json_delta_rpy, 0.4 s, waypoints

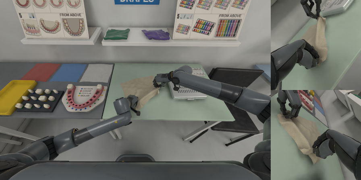R 596 -166 862, 17 -1 -99, 43 90 7, 0, tips 17 43 121, 24 57 124, 6 55 123, -14 43 57. L 467 9 795, 3 -3 -100, -93 35 -4, 0, tips 18 -42 121, 24 -57 123, 6 -56 123, -13 -41 58. Base. Head 0 52. Camera 124 0 1421, 62 0 -79, 0 -100 0

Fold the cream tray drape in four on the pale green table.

{"right": {"position": {"x": 0.5, "y": -0.1, "z": -0.5}, "thumb": {"thumb_x": 1.2, "thumb_y": 9.7, "thumb_z": -4.0}, "index": {"index_x": -1.0, "index_y": -6.7, "index_z": -2.2}, "middle": {"middle_x": 0.0, "middle_y": -4.4, "middle_z": -2.1}, "ring": {"ring_x": 0.1, "ring_y": 0.1, "ring_z": 0.0}}, "left": {"position": {"x": 0.0, "y": 0.3, "z": 0.0}, "thumb": {"thumb_x": 0.9, "thumb_y": -11.6, "thumb_z": -3.6}, "index": {"index_x": -1.1, "index_y": 8.7, "index_z": -2.4}, "middle": {"middle_x": 0.0, "middle_y": 6.7, "middle_z": -2.1}, "ring": {"ring_x": 0.0, "ring_y": -1.4, "ring_z": -1.4}}, "base": {"forward": -0.1, "left": 0.0, "turn_left": 0.0}}
